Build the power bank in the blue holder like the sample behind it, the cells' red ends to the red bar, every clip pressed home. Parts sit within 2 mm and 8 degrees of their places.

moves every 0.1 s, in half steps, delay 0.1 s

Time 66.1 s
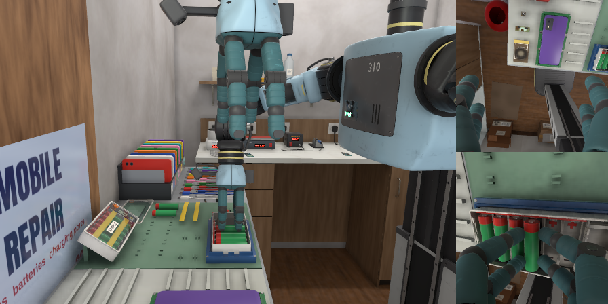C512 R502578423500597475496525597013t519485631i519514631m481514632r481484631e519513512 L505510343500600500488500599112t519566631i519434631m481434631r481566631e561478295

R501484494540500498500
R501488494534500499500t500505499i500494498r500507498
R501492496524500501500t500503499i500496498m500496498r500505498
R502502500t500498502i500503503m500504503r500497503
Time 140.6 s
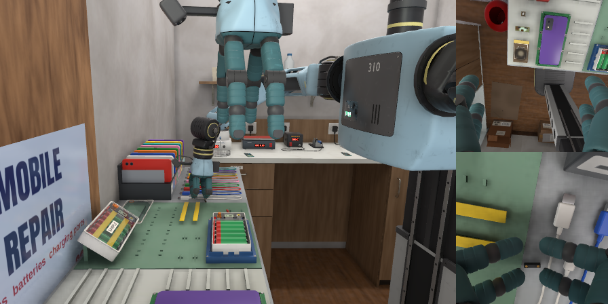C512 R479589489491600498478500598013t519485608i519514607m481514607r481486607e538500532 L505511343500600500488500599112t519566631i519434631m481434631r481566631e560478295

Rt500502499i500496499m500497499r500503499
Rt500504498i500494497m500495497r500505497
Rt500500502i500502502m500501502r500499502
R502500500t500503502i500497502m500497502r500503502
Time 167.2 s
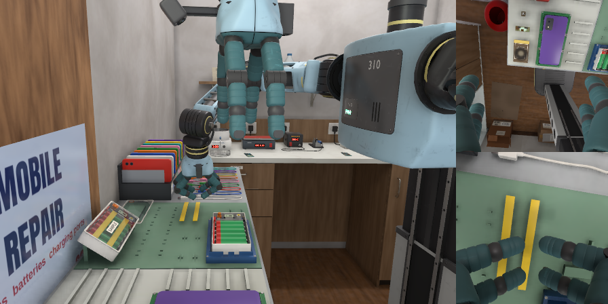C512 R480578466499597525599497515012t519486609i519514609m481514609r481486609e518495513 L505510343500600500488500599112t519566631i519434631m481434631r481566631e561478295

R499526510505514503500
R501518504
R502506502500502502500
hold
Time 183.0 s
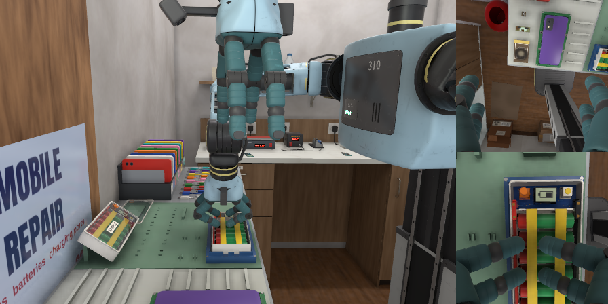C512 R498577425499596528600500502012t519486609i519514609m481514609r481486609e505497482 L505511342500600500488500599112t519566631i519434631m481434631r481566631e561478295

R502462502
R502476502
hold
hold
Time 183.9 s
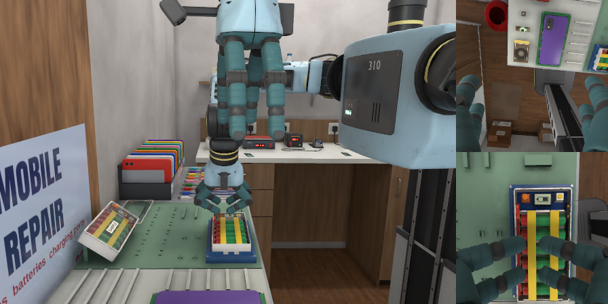C512 R498571425499596528600500502009t519489613i519514613m481514613r481486613e505495483 L505511342500600500488500599112t519566631i519434631m481434631r481566631e561478295

Rt500541503i500500523m500500523r500500523
Rt500533495i500496512m500497513r500503513
Rm500497504r500503504
Rt500515490i500488500m500496500r500504500
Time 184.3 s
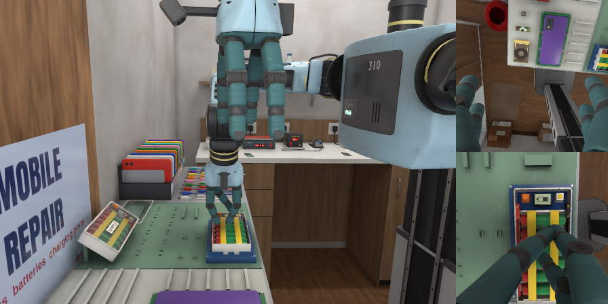C512 R498571425499596528600500502000t519518630i519528641m481513639r481486639e505495483 L505511342500600500488500599112t519566631i519434631m481434631r481566631e561478295

Rt498508493i500486498m500497498r500503498
Rt492499498i500481490m500499490r500501490
Rt488488501i500484476m500498477r500502477
Rt486485501i500486471m500502470r500498470
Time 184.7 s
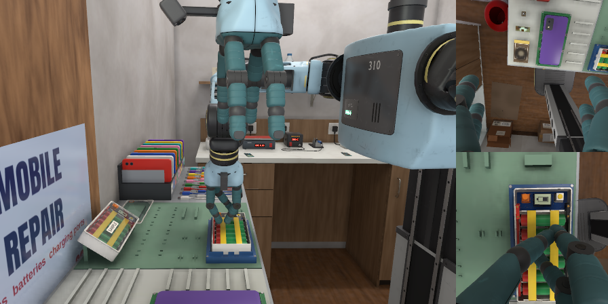C512 R498571425499596528600500502000t515517629i519526639m481509635r481491635e505495483 L505511342500600500488500599112t519566631i519434631m481434631r481566631e561478295

Rt491486501i500490472m500504477r500496477
Ri500497484
Rt497494501i500502494m500504495r500496495
Ri500502497m500503497r500497497
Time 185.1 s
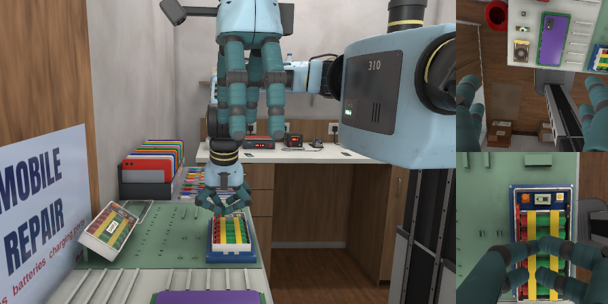C512 R498571425499596528600500502000t503502630i519514610m481511609r481489609e505495483 L505511342500600500488500599112t519566631i519434631m481434631r481566631e561478295

Ri500500497m500501497r500499497
R502500500499498506500t499500501i500499496m500500497r500500497
R504502497498496514500i500498497
R505504491498492527500t499501500
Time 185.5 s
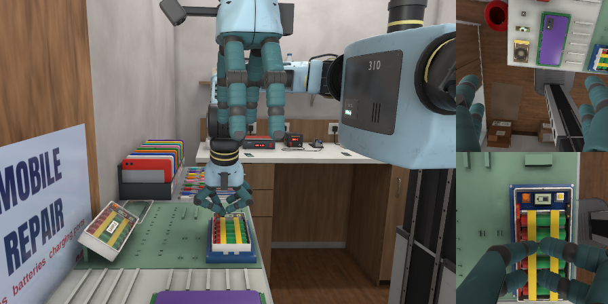C512 R498571425496596527600503503000t502499632i519514607m481512606r481487606e505495482 L505511342500600500488500599112t519566631i519434631m481434631r481566631e561478295

R509506489499490536500
R510506484498488543500t500501500i500499499
R510508484498486545500
R508508483498486547500
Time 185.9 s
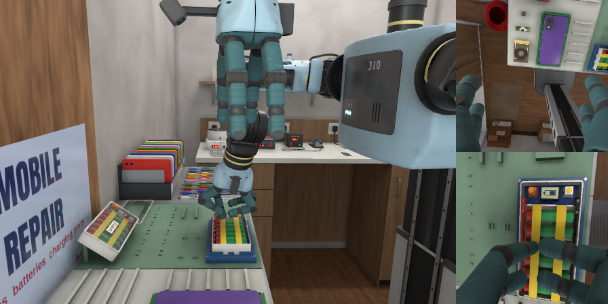C512 R499572423477594526597521508000t501500632i519513606m481512605r481488605e505494480 L505511342500600500488500599112t519566631i519434631m481434631r481566631e561478295

R508510485498486545500
R506512487497488537500
R507514491498492527500
R505516495498496514500
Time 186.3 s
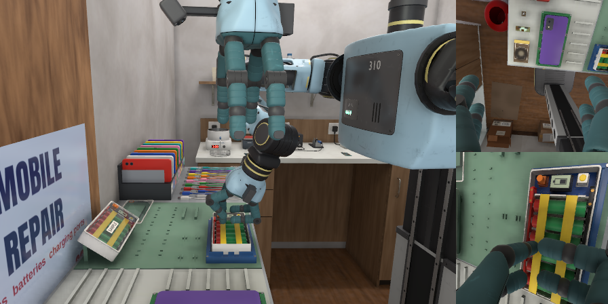C512 R499574420454586523589544515000t501501632i519513605m481512605r481488605e505493474 L505511342500600500488500599112t519566631i519434631m481434631r481566631e561478295

R502518500
R502520502
R503522504
R503522504
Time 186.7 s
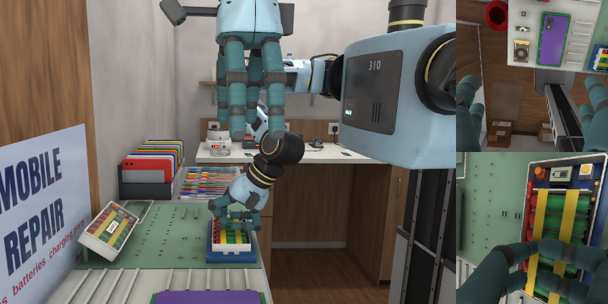C512 R499577419450583522586548516000t501500632i519513605m481512605r481488605e505495471 L505511342500600500488500599112t519566631i519434631m481434631r481566631e561478295

R501524504500500500500
R498524502
R496522503
R494510503
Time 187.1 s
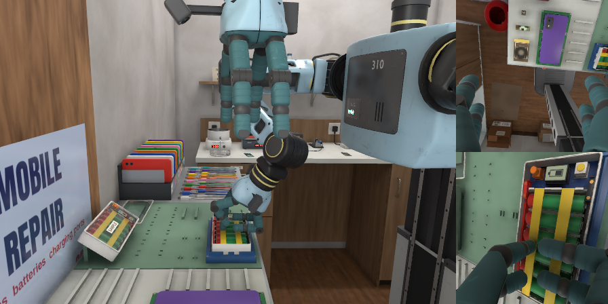C512 R500577419448582522585549516000t502497634i519513605m481512605r481488605e505496470 L506510342500600500488500599112t519566631i519434631m481434631r481566631e560478295

R497496505
R515484504t499505498e500484502
R537474505t499505498
R549478505t499504498
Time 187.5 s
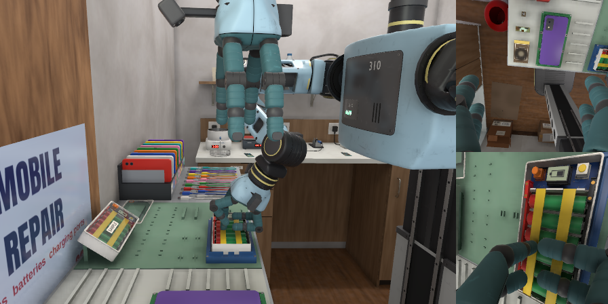C512 R501576419449583522586548516000t501501632i519513605m481512605r481488605e505495470 L504511342501600500488500599112t519566631i519434631m481434631r481566631e560478295

R547492506t500501500
R529506504t500498501
R512516502
R502522502
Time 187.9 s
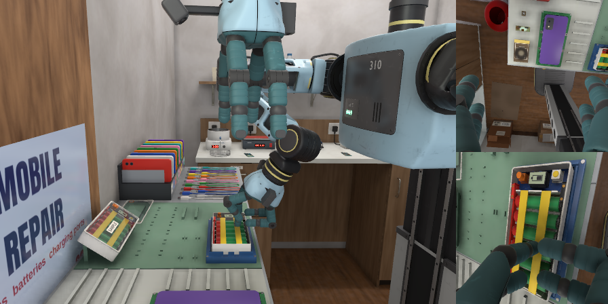C512 R507575419449583522586548516000t501501632i519513605m481512605r481488605e505495469 L506510342500600500488500599112t519566631i519434631m481434631r481566631e561478295

R500524502
R502522502
R502524502
hold
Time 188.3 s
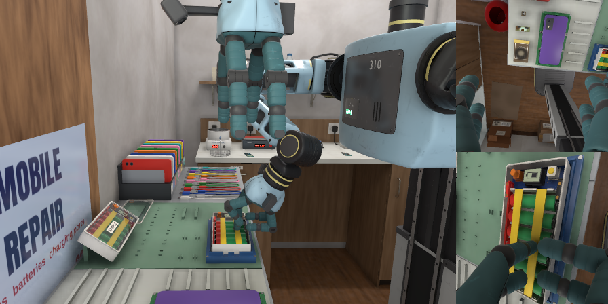C512 R508578419449583522586549516000t501498633i519513605m481512605r481488605e505496468 L506510342500600500488500599112t519566631i519434631m481434631r481566631e561478295

R498520502t500503499
Rt500504498
Rt500505498
hold
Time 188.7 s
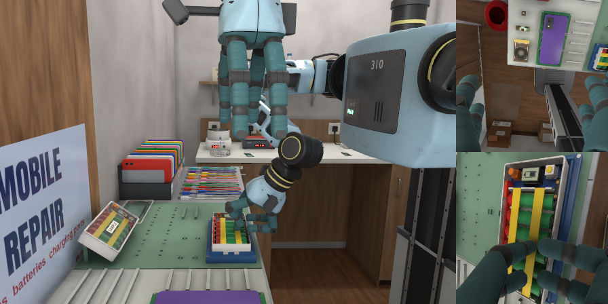C512 R508578419449583522586549516000t501497633i519513605m481512605r481488605e505497467 L506511342500600500488500599112t519566631i519434631m481434631r481566631e560478295

hold
R499510504
R497502505t499505498
R496492503
R499484504t499506498
R501478508t499506498
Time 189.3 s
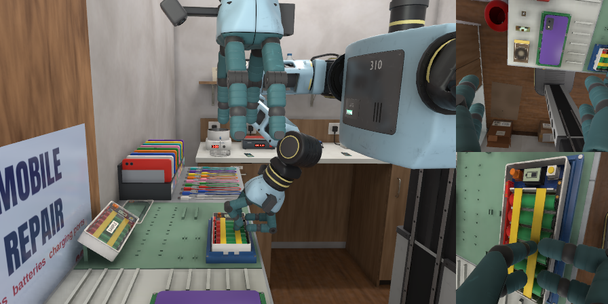C512 R507577419449583522586548516000t501499632i519513605m481512605r481488605e505497468 L505511342500600500488500599112t519566631i519434631m481434631r481566631e560478295

R505476520
R507482548t500499500
R507490578t500496501
R506496600
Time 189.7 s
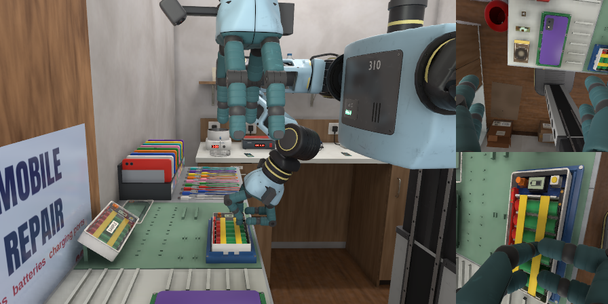C512 R507574422450583522586548516000t501505631i519513605m481512605r481488605e505494471 L505510342500600500488500599112t519566631i519434631m481434631r481566631e561478295

R506500604e508476590
R508506584e509482567
R508508555
R506508527
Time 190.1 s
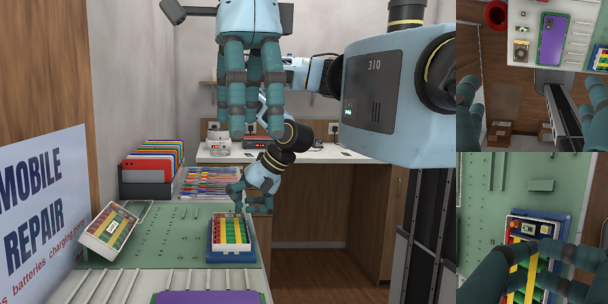C512 R508574439450584521586548516000t501501632i519513605m481512605r481488605e506490487 L505510343500600500488500599112t519566631i519434631m481434631r481566631e561478295

R504504512
hold
hold
hold
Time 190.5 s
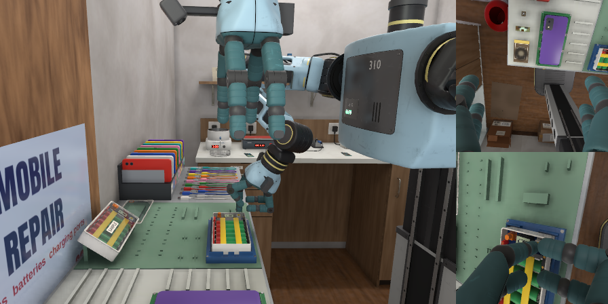C512 R509575441450584522586548516000t501501632i519513605m481512605r481488605e506490488 L505511342500600500488500599112t519566631i519434631m481434631r481566631e561478295

R502508502
R502516502
R500524502
R502528502
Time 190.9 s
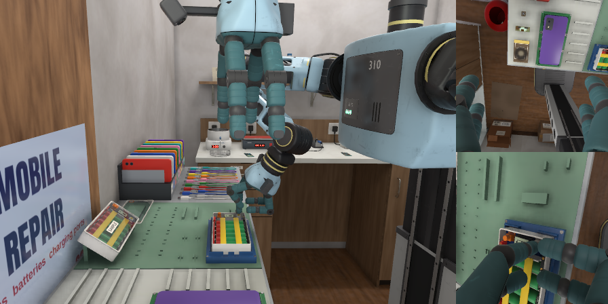C512 R509577441450583522586548516000t501501632i519513605m481512605r481488605e506492487 L505511342500600500488500599112t519566631i519434631m481434631r481566631e561478295

R502528502
R502528502
hold
hold
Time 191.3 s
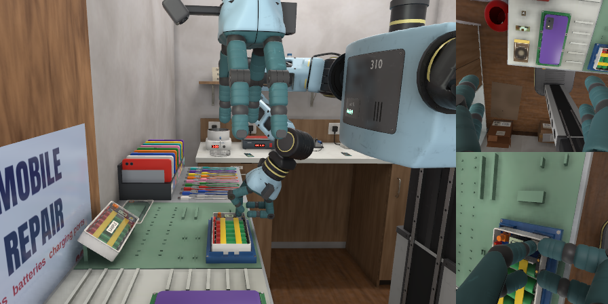C512 R510579441449583522586549516000t501497633i519513605m481512605r481488605e506494486 L506510342500600500488500599112t519566631i519434631m481434631r481566631e561478295

Rt500503499
hold
hold
hold
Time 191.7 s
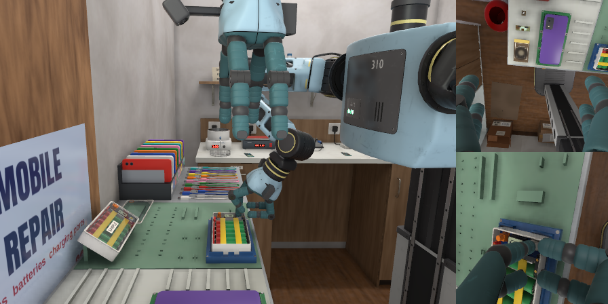C512 R509579441448583522586549516000t502496633i519513605m481512605r481488605e506494486 L506511342500600500488500599112t519566631i519434631m481434631r481566631e560478295

R497512505t500504499
R497502505t499505499
R494494503
R494486503t499506499
R488484502t500506498
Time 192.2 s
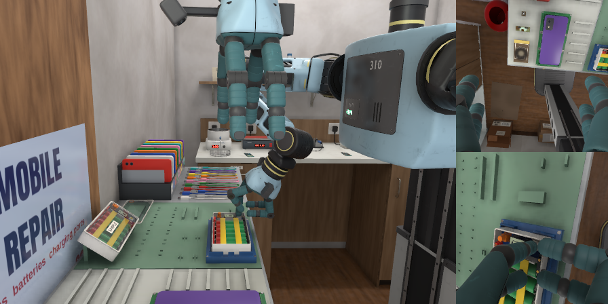C512 R509578441449583522586548516000t501500633i519513605m481512605r481488605e506493486 L505511342500600500488500599112t519566631i519434631m481434631r481566631e560478295

R478484501
R458482500t500501499
R441480500t500497501e507470523
R441486500t500496501
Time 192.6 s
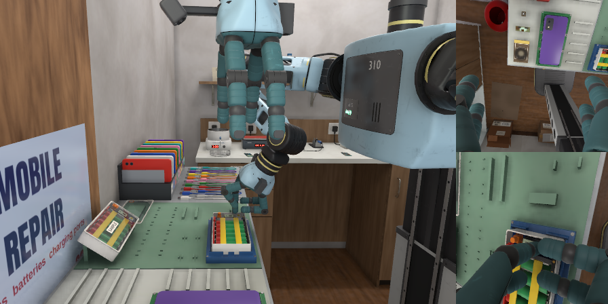C512 R503575441450584522586548516000t501504631i519513605m481512605r481488605e507490490 L505510342500600500488500599112t519566631i519434631m481434631r481566631e561478295

R456496500
R476508501
R492514501
R500520500
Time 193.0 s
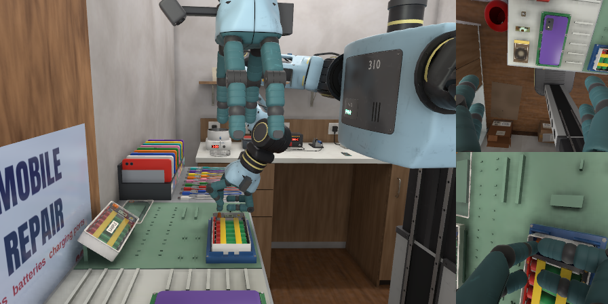C512 R497575441450584522586548516000t501501632i519513605m481512605r481488605e507488491 L505511342500600500488500599112t519566631i519434631m481434631r481566631e561478295

R502524502
R502524502
R502526502
R500526502
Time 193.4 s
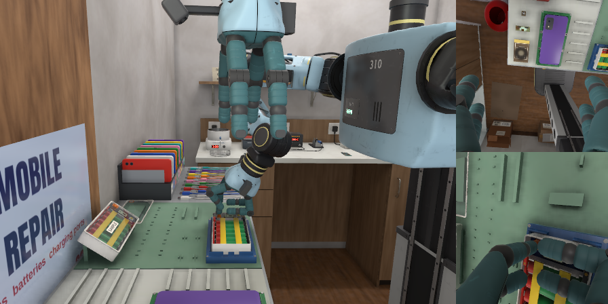C512 R497577441449583522586549516000t501498633i519513605m481512605r481488605e507490490 L506510342500600500488500599112t519566631i519434631m481434631r481566631e561478295

hold
hold
Rt500504499
hold
Rt500505499
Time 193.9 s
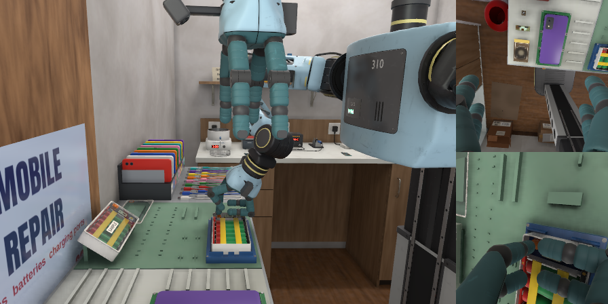C512 R497577440448583522586549516001t501496633i519513605m481512605r481488605e507490490 L506510342500600500488500599112t519566631i519434631m481434631r481566631e560478295

R497518505
R497508505t500506498
R497498505t499508497
R497490505t499509497
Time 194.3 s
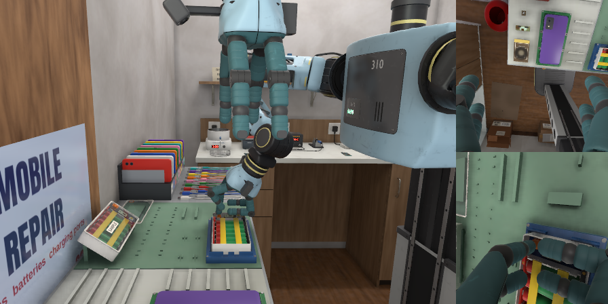C512 R497577441449583522586549516000t501497633i519513605m481512605r481488605e507490490 L506511342500600500488500599112t519566631i519434631m481434631r481566631e560478295

R498480502
R502472502498500498500
R498466500495500491500t500504498
R488466500489502479500t500497501e518470540
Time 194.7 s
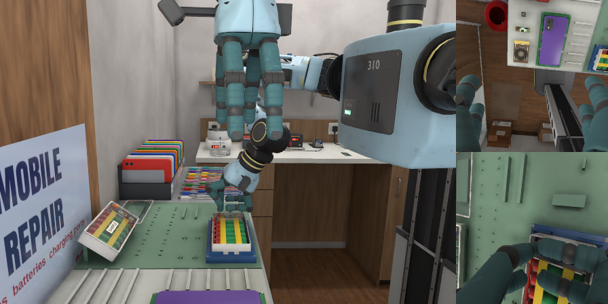C512 R496574441450584522586548516000t501505631i519513605m481512605r481488605e508488492 L505511342500600500488500599112t519566631i519434631m481434631r481566631e561478295

R473470498485504468500t500495501
R465474497483506462500t500495502
R463478497480506458500t500497501
R463480497480506458500
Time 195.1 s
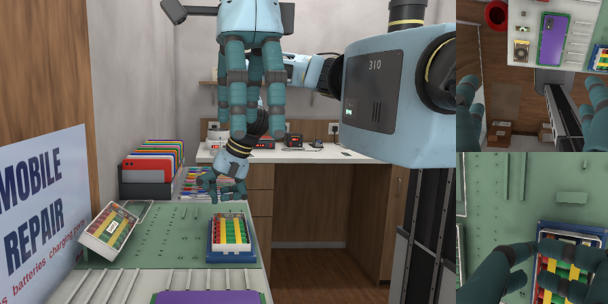C512 R492569440469594515595530510000t501501632i519513605m481512605r481488605e512484501 L505510342500600500488500599112t519566631i519434631m481434631r481566631e561478295

R465482495478506459500
R465482495480506460500
R469484496481504464500
R477488497486502472500
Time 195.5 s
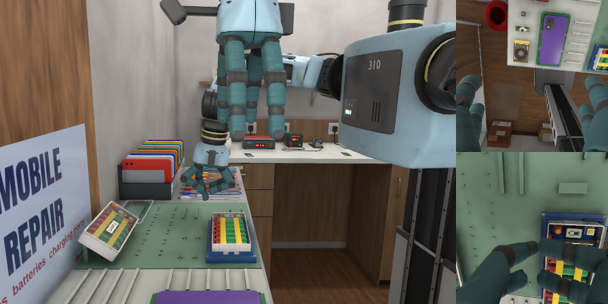C512 R486566439492600504600508504000t501500632i519513605m481512605r481488605e513486505 L505510343500600500488500599112t519566631i519434631m481434631r481566631e561478295

R486492498489502481500
hold
hold
hold
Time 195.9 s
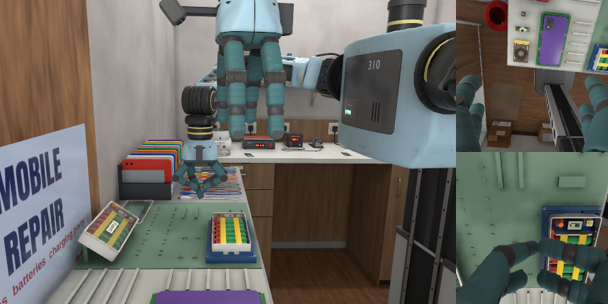C512 R485565438500600500600500503000t501500632i519513605m481512605r481488605e514487506 L505510343500600500488500599112t519566631i519434631m481434631r481566631e561478295

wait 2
Rt501497501i500501503m500502503r500498503
Rt505481505i500512515m500512515r500488515
Rt511459505i500531525m500532525r500468525
Rt514444499i500544523m500544523r500456523
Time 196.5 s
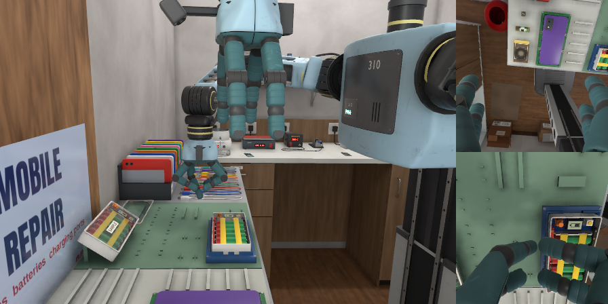C512 R485565438500600500600500503012t504490636i519518614m481518614r481482614e514487506 L505511343500600500488500599112t519566631i519434631m481434631r481566631e561478295

Rt512453494i500539513m500539513r500461513
Rt506476495
Rt504487496
Ri500507499m500508499r500493499
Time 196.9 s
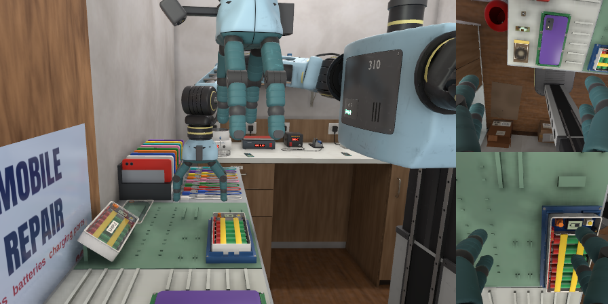C512 R485565438500600500600500503103t517440633i519559632m481559632r481441632e514487506 L505511343500600500488500599112t519566631i519434631m481434631r481566631e561478295

Ri500505499m500505499r500495499
R497500505t501511499i500490499m500490499r500510499
R487502510i500489500m500489500r500511500
R468504519t500510499i500489499m500489499r500511499
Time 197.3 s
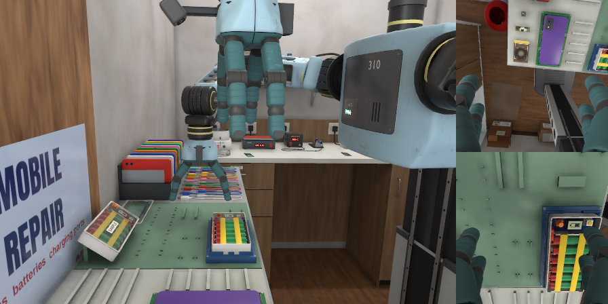C512 R484565438500600500600500503110t519436632i519563632m481563632r481437632e514487506 L505511343500600500488500599112t519566631i519434631m481434631r481566631e561478295

R449506527t500510499i500490499m500490499r500510499
R432508536t500512500i500489500m500489500r500511500
R425510541t500502500i500498500m500498500r500502500
R421510541t500505500i500491500m500491500r500509500
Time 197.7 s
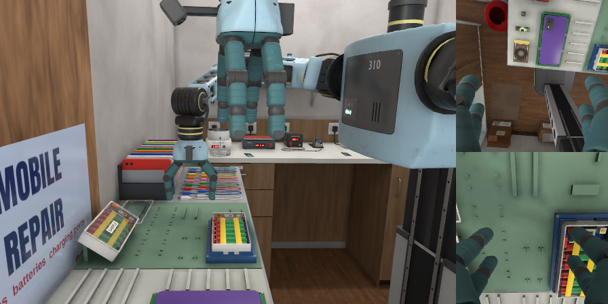C512 R475566443501600500600499503077t519454631i519547631m481547631r481453631e513489506 L505511343500600500488500599112t519566631i519434631m481434631r481566631e561478295

R419510542t500504500i500495500m500495500r500505500
R419508542t500505500
R419510542t500503500i500496500m500496500r500504500
R419508542t500501500i500499500m500499500r500501500
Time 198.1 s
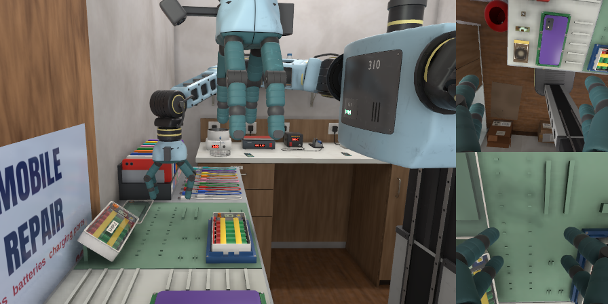C512 R464568449501600500600499503069t519457631i519543631m481543631r481458631e512491504 L505511343500600500488500599112t519566631i519434631m481434631r481566631e561478295

R419510542
R419510542i500501500m500501500r500499500
R419510542
R425514539
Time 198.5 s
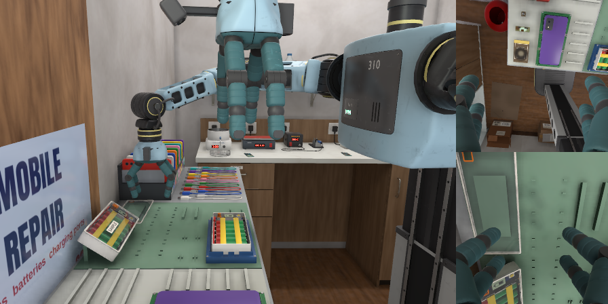C512 R448570457501600499600499503067t519458631i519541631m481542631r481459631e509495497 L505511343500600500488500599112t519566631i519434631m481434631r481566631e561478295

R434524533
R453532525
R474534514
R491528505
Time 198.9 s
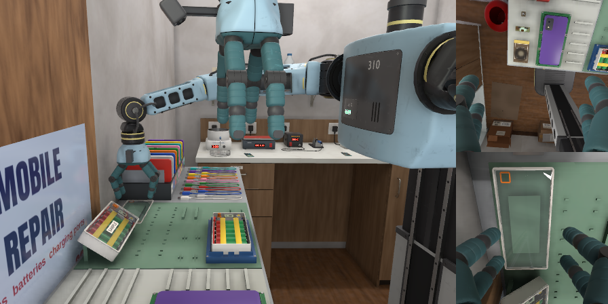C512 R437574462501600499600499503067t519458631i519542631m481542631r481458631e507501489 L505511343500600500488500599112t519566631i519434631m481434631r481566631e561478295

R500518502
hold
hold
hold
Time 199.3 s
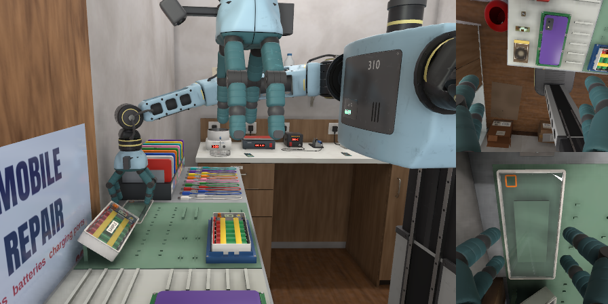C512 R437577463500600500600500503067t519458631i519542631m481542631r481458631e507502488 L505511343500600500488500599112t519566631i519434631m481434631r481566631e561478295

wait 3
R504498499
hold
hold
R504512501
R502524502500502500500
R503534504
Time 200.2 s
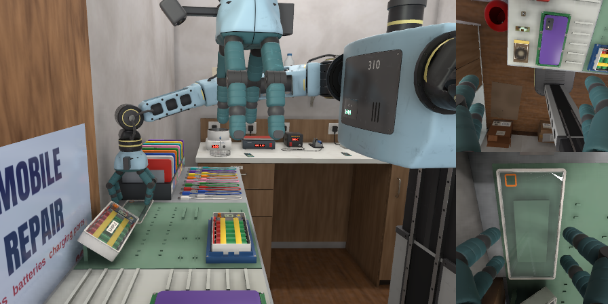C512 R437577463500600500600500503067t519458631i519542631m481542631r481458631e507502488 L505511343500600500488500599112t519566631i519434631m481434631r481566631e561478295

R502532502
R504522501
hold
R504502501
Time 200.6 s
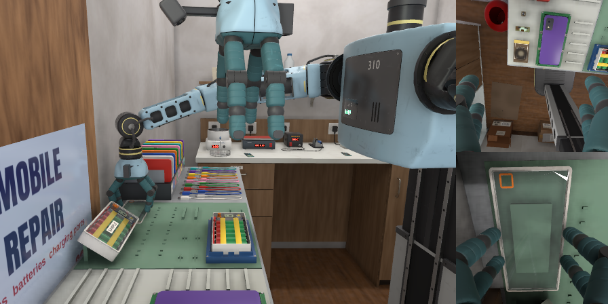C512 R437583463501600500600499502067t519458631i519542631m481542631r481458631e506505486 L505511343500600500488500599112t519566631i519434631m481434631r481566631e561478295

hold
hold
Rt500505500i500495500m500495500r500505500
hold
Rt500505500
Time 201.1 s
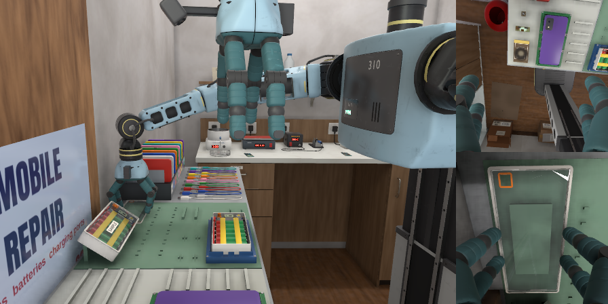C512 R437583463500600500600500502064t519460631i519541631m481541631r481459631e506505486 L505511342500600500488500599112t519566631i519434631m481434631r481566631e561478295

Rt500505500i500495500m500495500r500505500
Rt500505500i500495500m500495500r500505500
Rt499500500i500495500m500495500r500505500
Ri500499500m500499500r500501500
Rt500504499i500493499m500493499r500507499
Rt500509499i500487498m500487498r500514498
Rt500513498i500482497m500481497r500519497
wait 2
R504486501
R510472503
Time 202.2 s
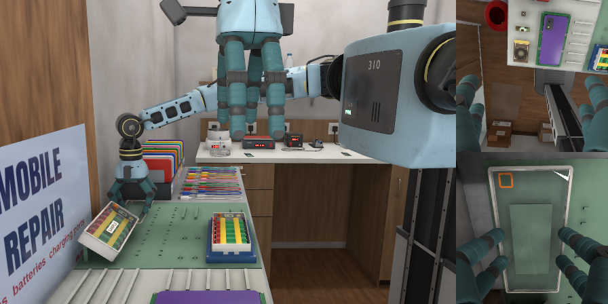C512 R437583463500600500600500502057t518463631i519536631m481536631r481463631e506505486 L505511343500600500488500599112t519566631i519434631m481434631r481566631e561478295

R537458503e507454552
R571450504e520442588
R607452499
R628458492
